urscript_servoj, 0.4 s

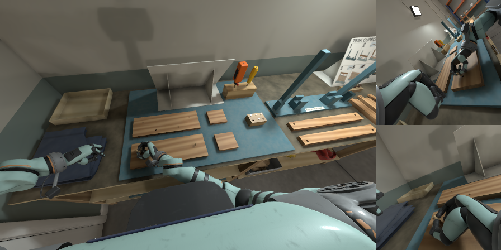R joints 9 1 -52 95 -9 -32 108, 357 173 49, 9 92 -38, 99 -11 -2, 0, tips 14 30 90, 15 47 92, 6 36 59. L joints 42 102 -82 129 46 11 15, 335 286 112, 21 -25 -94, -60 72 -33, 0, tips 18 -37 68, 15 -39 104, 5 -37 62. Torso joints 300. Base. Head -10 52. Camera 100 -10 597, 55 -11 -83, -17 -98 1
servoj([0.1641, 0.0152, -0.9084, 1.6573, -0.1528, -0.5549, 1.8808]) # right
rq_move(255) # right
set_thumb([0.014, 0.030, 0.090]) # right
set_index([0.015, 0.047, 0.092]) # right
set_middle([0.006, 0.036, 0.059]) # right
servoj([0.7305, 1.7816, -1.4310, 2.2502, 0.8015, 0.1923, 0.2680]) # left
rq_move(255) # left
set_thumb([0.018, -0.037, 0.068]) # left
set_index([0.015, -0.039, 0.104]) # left
set_middle([0.005, -0.037, 0.062]) # left
set_torso([0.300])
set_base([0.000, 0.000, 0.0000])
set_head([-0.1759, 0.9081])

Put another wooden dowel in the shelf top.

servoj([0.1662, 0.0229, -0.9136, 1.6602, -0.1260, -0.5701, 1.8944]) # right
set_index([0.015, 0.045, 0.090]) # right
servoj([0.7309, 1.7822, -1.4316, 2.2503, 0.8004, 0.1928, 0.2687]) # left
set_thumb([0.018, -0.038, 0.068]) # left
set_index([0.014, -0.040, 0.105]) # left
set_middle([0.005, -0.037, 0.063]) # left
set_base([0.000, 0.000, 0.0002])
set_head([-0.1732, 0.9071])
